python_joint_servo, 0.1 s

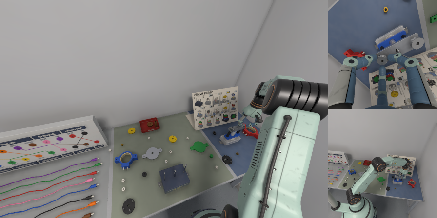R joints 53 38 74 6 64 -86, 352 -476 162, -1 1 -100, 87 50 0, 29, tips 0 -23 146, 19 11 147, -19 11 147. Torso joints 289. Base. Camera 52 183 700, 73 -24 -64, -32 -95 0
arm.servo_j([0.929, 0.670, 1.294, 0.108, 1.115, -1.498])
arm.gripper.move(0.029)
arm.move_thumb(0.000, -0.023, 0.146)
arm.move_index(0.019, 0.011, 0.147)
arm.move_middle(-0.019, 0.011, 0.147)
torso.move(0.289)
base.move(0.000, 0.000, 0.000)

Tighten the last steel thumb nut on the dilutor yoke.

arm.servo_j([0.927, 0.668, 1.297, 0.103, 1.111, -1.986])
